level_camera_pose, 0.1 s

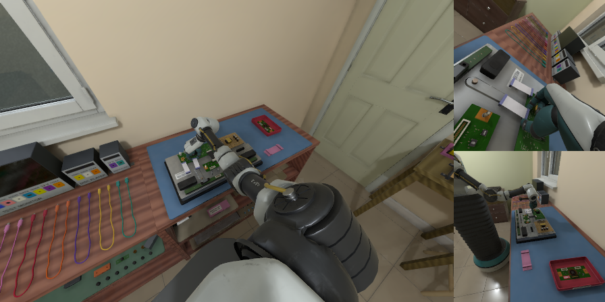R -177 636 553, -4 99 10, -92 0 -39, 10, tips 15 30 124, 15 65 125, 6 44 70, -10 40 62, -21 40 56. Base. Head -46 46. Camera 713, 0 72 69, 100 0 0
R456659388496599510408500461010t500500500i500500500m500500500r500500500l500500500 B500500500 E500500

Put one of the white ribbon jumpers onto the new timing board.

R456654388497600506410500456000t502522493i503480493m500500497r500500497l501500498
